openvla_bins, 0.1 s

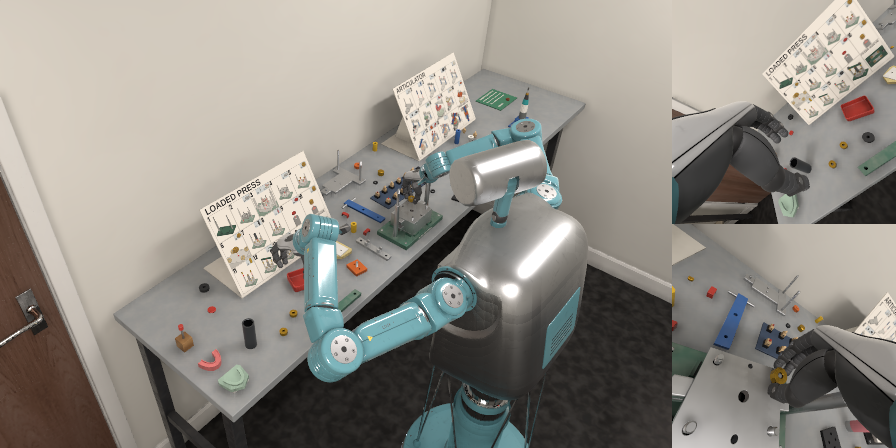R 260 -89 2122, 1 77 64, -45 -57 69, 21, tips 14 30 124, 24 66 125, 6 66 125. L -104 111 1561, 0 76 65, 76 42 -50, 63, tips 15 -7 125, 21 -85 125, 4 -86 125. Base. Camera 1388, 0 -76 -64

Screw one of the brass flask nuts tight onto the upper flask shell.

128 128 128 128 110 114 48 129 130 128 128 128 128 128 128 128 128 128 128 128 128 128 169 128 128 128 128 128 128 128 128 128 128 128 128
